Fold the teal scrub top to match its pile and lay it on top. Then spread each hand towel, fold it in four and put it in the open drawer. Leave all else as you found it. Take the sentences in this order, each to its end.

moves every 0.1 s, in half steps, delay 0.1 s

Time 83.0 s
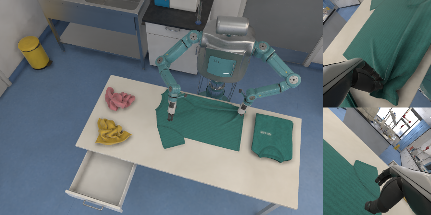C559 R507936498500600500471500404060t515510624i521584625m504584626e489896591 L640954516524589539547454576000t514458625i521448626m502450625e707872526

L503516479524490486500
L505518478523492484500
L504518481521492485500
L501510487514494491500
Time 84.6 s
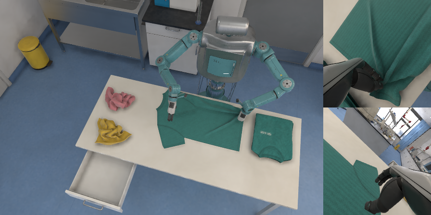C559 R507936498500600500471500404060t515510624i521584625m504584626e489896591 L641957512530575559533434567000t514458625i522448626m502450625e699874521

L498496500495500503500t502527500i499469500m502469501
L500494498495500503500t502535500i499469498m501476500
L498492499493500504500t500524499i499481498m501483499
L497494495493500504500t499511500i500491499m501490500
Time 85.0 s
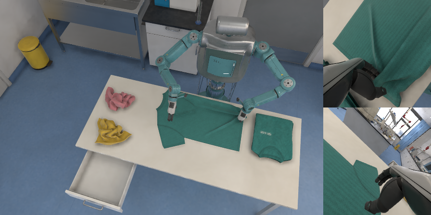C559 R507936498500600500471500404060t515510624i521584625m504584626e489896591 L641956511528578557535437569042t516480625i521423626m503424626e700874522

L496494491491502504500t499503500i500495500m501494500
L495492487489502505500m500498500
L494490481489502505500
L493490477491502506500i500501500m500501500
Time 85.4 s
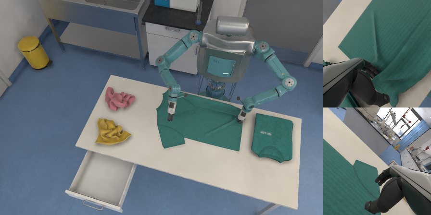C559 R507936498500600500471500404060t515510624i521584625m504584626e489896591 L640955509526582551537443573062t515491624i521414625m504414625e702873523

L492490473489504507500
L490490474489504507500i500502500e499490496
L490488474489504505500
L490486474487506507500
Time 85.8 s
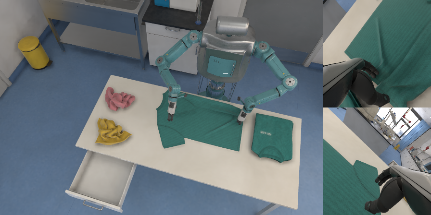C559 R507936498500600500471500404060t515510624i521584625m504584626e489896590 L638953503523587543542451577061t515491624i521415625m504415625e702871522

L490484476484510512500
L490482476483514514500
L490480474481514515500
L487478470481514515500
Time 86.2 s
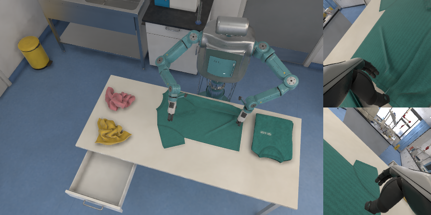C559 R507936498500600500471500404060t515510624i521584625m504584626e489896590 L636950498519593533550462578061t515491624i521415625m504415625e704870523

L487476470483514514500
L487474468483514514500
L487474468482514512500
L486472466482514512500
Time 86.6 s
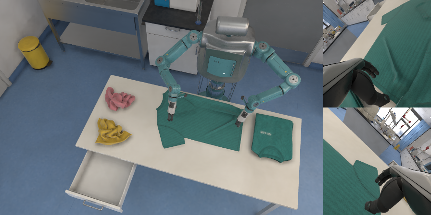C559 R507936498500600500471500404060t515510624i521584625m504584626e489896590 L633944490511598517562480576061t515491624i521415625m504415625e708869525

L484470465483514514500
L483470463483514514500
L484472467483512514500
L491480478490508509500
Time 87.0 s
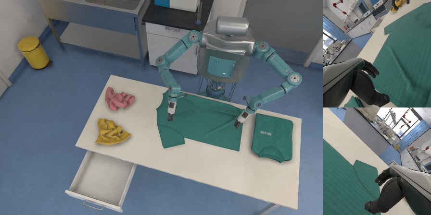C559 R507936498500600500471500404060t515510624i521584625m504584626e489896590 L629938482503600503571496570061t515491624i521415625m504415625e709868526

hold
hold
hold
B504500500
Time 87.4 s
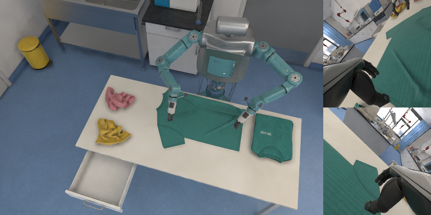C559 R507936498500600500471500404060t515510624i521584625m504584626e489896590 L628936480500600500573500568061t515491624i521415625m504415625e709868526

B515500500
B525500500
B525500500
B514500500
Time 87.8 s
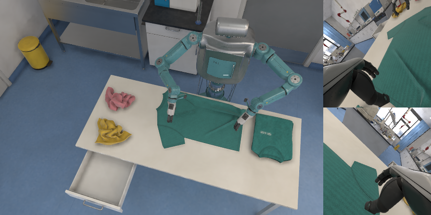C559 R505936493500600500471500404060t515510624i521584625m504584626e488896585 L626936475500600500573500568061t515491624i521415625m504415625e707868521

hold
hold
hold
hold
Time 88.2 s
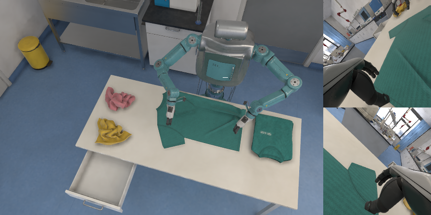C559 R504936490500600500471500404060t515510624i521584625m504584626e487896582 L626936472500600500573500568061t515491624i521415625m504415625e706868518

hold
hold
hold
hold
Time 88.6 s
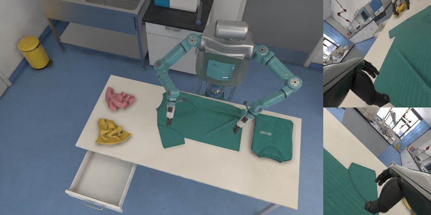C559 R504936490500600500471500404060t515510624i521584625m504584626e487896582 L625936472500600500573500568061t515491624i521415625m504415625e706868518

hold
Re489482498
Re479462497
Re476452495
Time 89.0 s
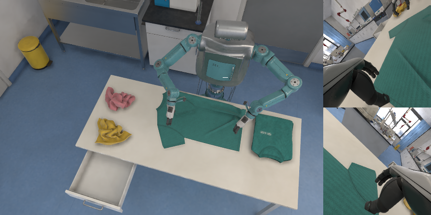C559 R504936489500600500472500404060t515510624i521584625m504584626e486895582 L625936472500600500573500568061t515491624i521415625m504415625e706868518

R500500500e478452493
Re482452492
Re484454491
Re488454491
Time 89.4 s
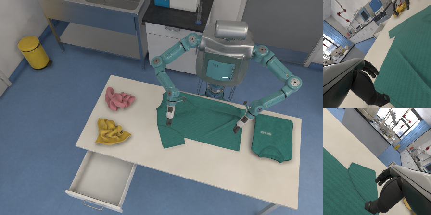C559 R504937489500600500471500404060t515510624i521584625m504584626e481885580 L625936472500600500573500568061t515491624i521415625m504415625e706868518

Re490456490
Re491454490
Re495456487 Lt500499500i500502500m500501500
R495508479 L499508486500494500500t500495500i500505500m500505500
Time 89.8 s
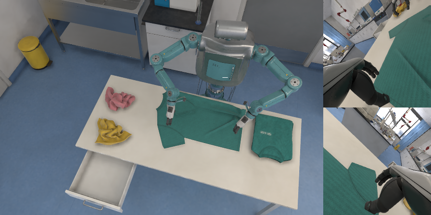C559 R504936489500600500471500404060t515510624i521584625m504584626e479873577 L625936471500600500573500568061t515491624i521416625m504415625e706868518

R490520449e523496458 L498520466500486500500
R488528431 L497528453500482500500t501495500i500504500m500501500
R488526429 L497530451500480500500t501500500i500501500m500501500
R489528435 L498528455498478500500t500497500i500503500m500502500
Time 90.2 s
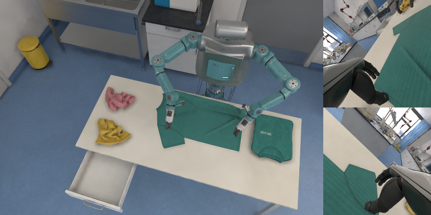C559 R502940481500600500471500404060t515510624i521584625m504584626e483873570 L625940466500600501567499574052t515487624i521420625m504419625e703870516

R488526439 L497526460498478500500t500489499i500507500m500505500
R489526445 L498526464500480500500t499500500i500499500m500501500
R491528451 L498526466500480500500t500502500i500497500
R492526457 L499524469498480500500
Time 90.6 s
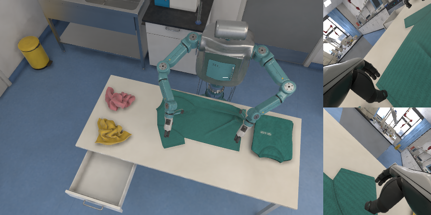C559 R500946467500600501472501404060t515510624i521584625m504584626e495878558 L624946456500600501554499584044t515482624i521423625m504422625e696875512

R493524461 L500524475498480499500
R494524466 L499524480500480498500t500501500
R496526472 L498524482500478500500
R496524481 L499524488498478500500
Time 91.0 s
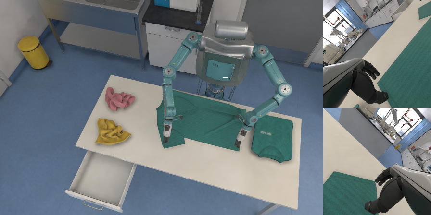C559 R499951460500600501472501404060t515510624i521584625m504584626e503881552 L624951451500600500542499591049t515485624i521421625m504421625e692878511

R497522486 L498522492498480500500
R498522492 L501522496500486500500
R499524496 L500522498e489506498
R499522496 L500522500
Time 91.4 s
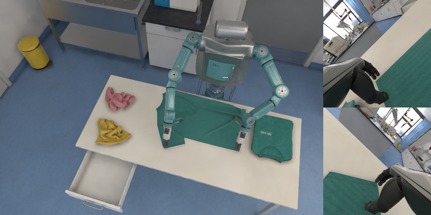C559 R498956456500600500472500404060t515510624i521584625m504584626e513884548 L624956449500600500529500596050t515485624i521421625m504421625e689882511

R500518500 L500518500
R502516501e532506488 L500516502
R500512502e532504488 L500510502
R500506500e515502494 L500506500
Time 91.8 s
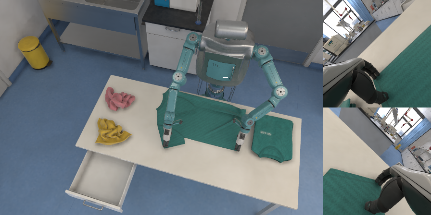C559 R498960456500600500472500404060t515510624i521584625m504584626e523886544 L624960449500600500529500596050t515485624i521421625m504421625e687883511

Re491502504 L500504500
R500504502 L498504500
Re510500498
hold
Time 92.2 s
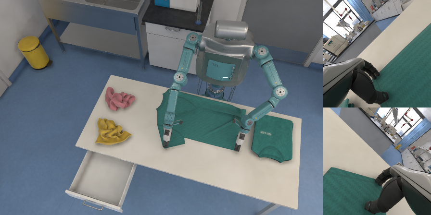C559 R498961457500600500472500404060t515510624i521584625m504584626e522886544 L624961449500600500529500596050t515485624i521421625m504421625e687884511

hold
L500502500
hold
Ri501500500 Lm500499500
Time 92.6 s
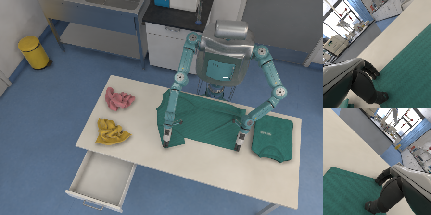C559 R498961457500600500472500404060t515510624i521584625m504584625e523886544 L624961449500600500529500596050t515485624i521421625m504421625e687884511

Ri501500501m499500500
Rt500506501i500494501m500495500e509500496 Lt500495500i500504500m500504500
Rt500506500i500495500e504500499
Rm500495500e485502506 L500502502i500504500m500504500
R499502502t500504500i500495500m500495500e464504514 Lt500496500i500504500m500504500
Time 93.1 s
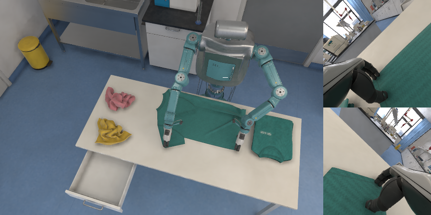C559 R498961457500600500472500404051t515514624i521580625m504580626e523886544 L624961449500600500529500596043t515482624i521424625m504424625e687884511

R499502504t500504500i500495500m500495500 L501502504t500496500i500504500m500504500
R499502506t500504500i500495500m500495500 Lt500496500i500504500m500504500
R501502506t500504500i500495500m500495500 L500502502t500496500i500504500m500504500
R501504506t500504500i500495500m500495500 L500502502t500496500m500504500
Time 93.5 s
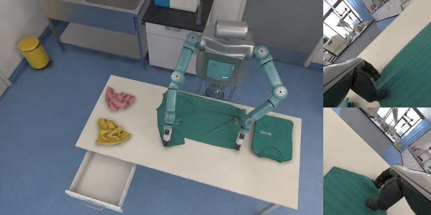C559 R498961457500600500471500404042t515517624i521575625m504574625e515887547 L624961450500600500529500596035t515479624i521429625m504429625e688884511

R501504506t500504500i500495500m500495500 Lt500495500i501504500m500504500
Rt500505500i500494500m500495500 L502502501m500504500
R501502504t500505500i500494500m500495500 L500502502t500495500i500504501m500504501
R501502506t500505500i500494500m500495500 L500502502t500495500m500504501
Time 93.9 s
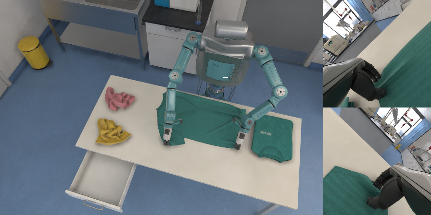C559 R499961458500600500471500404032t515521625i521568626m504568626e513887549 L625961451500600500529500596027t515475625i521432625m504434625e688884511

Rt500506500i500494500m500495500 L500502502t500495500i500505500m500505500
R501504504t500506500i500494500m500495500 Lt500495500i500507500m500506500
R501504504t500506500i500494500m500495500 L503504503t500495500i500507500m500506500
R501504506t500507500i500493500m500494500 Lt500494500i500506500m500505500
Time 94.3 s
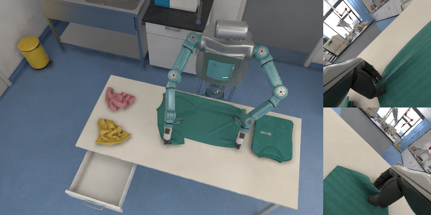C559 R499961459500600500471500404022t515525625i521563626m504563626e511886550 L625961451500600500529500596017t515470625i521438626m504439626e688884511

R501504506t500507500i500493500m500494500 Lt500494499i500507499m500506499
R501504504t500507499i500493499m500494499 L500504502t500494499i500508499m500506499
R501504504t500508499i500493499m500494499 Lt500493500m500506500
R501504504t500508499i500493499m500495500 Lt500495500i500506500m500505500
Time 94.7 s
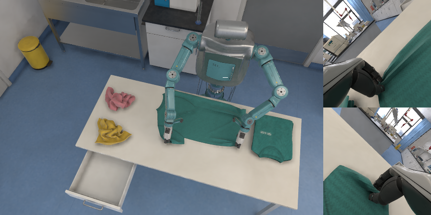C559 R499961460500600500471500404007t515532625i521554625m504555625e508886551 L625961452500600500529500596005t515465625i521446626m504446625e689884512

Rm500496500 Lt500494500i500506500m500505500
Rt500506500i500495499m500495500 L502504500t500498499i500507498m500506499
Rt500502500m500495500 Lt501489497i499507498m500504498
R498504500t500504499i500497499m500497500 Lt502475491i498515494m500507496
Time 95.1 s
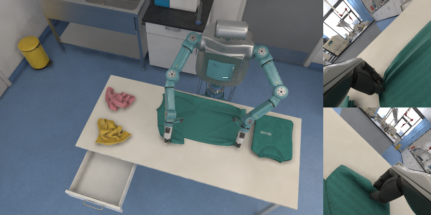C559 R499960461500600500471500404001t515534626i521551626m504550626e507886552 L625960452500600500529500596002t515466626i522448626m504450626e689884512

Rt501517494i499490496m500496497 Lt504463483i497522489m501511493
Rt503530488i498482492m500492495 Lt505460480i497525487m501512493
Rt505539481i496476488m501489493
hold
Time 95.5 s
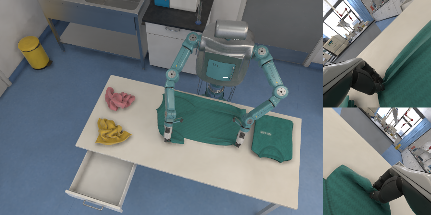C559 R499961461500600500471500404000t515536625i521550625m503549625e507886552 L625960452500600500529500596000t515464625i522449626m508450626e689884512

Rt505538481i498476487
hold
Rt505538481i496476487m503491495
hold
hold
Ri496476487
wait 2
R501486506496500501500 L502498501496500501500
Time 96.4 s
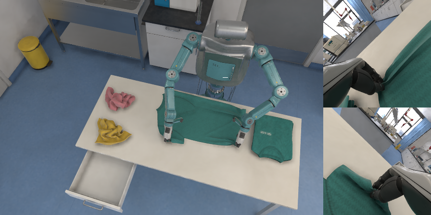C559 R499961461500600500471500404000t515536625i522549625m502547624e507886552 L625960452500600500529500596000t515464625i522449626m507450626e689884512

R503470512492500502500 L502492501492500502500
R504458518490500502500 L500488502490500502500
R507458521490500502500 L501488504490500502500
R507462523490500502500 L501488504490500502500
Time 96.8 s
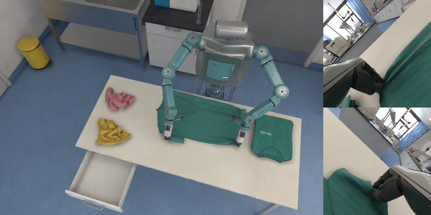C559 R500954463498600495471495404000t515537625i522549625m502547624e497883558 L625959452499600495529505596000t515464625i522449626m507450625e691884513

R507464523492500502500 L500488502491500504500
R508466525492500502500e466484530 L501490504491500504500t505462481
R508468527490500502500e466484530 L501492506490500502500
R509468531489500505500 L503492505488500503500
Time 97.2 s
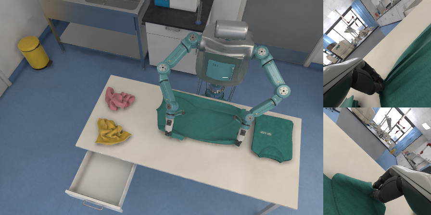C559 R501948468497599489471489405000t515537625i522549625m502547624e491881564 L625957453497599489529511595000t515464625i522449626m507450625e694885514

R510470535489500505500 L502492508486500503500
R511468539488500503500 L504492509485500506500
R511468540488500503500 L505494511483500506500
R514470542486500503500 L503494512482500504500
